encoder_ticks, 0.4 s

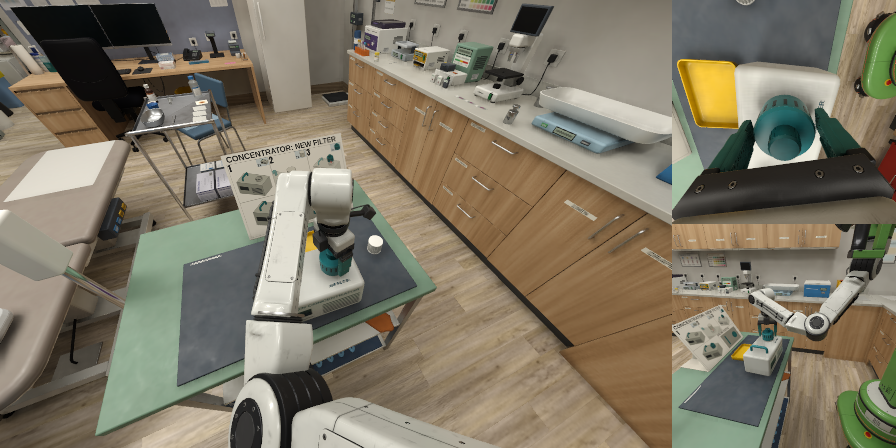R joints -51 51 72 96 -51 -108 -129, 798 12 168, 0 1 -100, -99 -12 0, 80. Torso joints 536. Camera 512 158 655, 59 -32 -74, -47 -88 0
1465,2631,2864,3140,1473,818,581,80,536

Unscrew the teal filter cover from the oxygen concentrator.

1444,2759,3008,3125,1332,943,1100,80,535
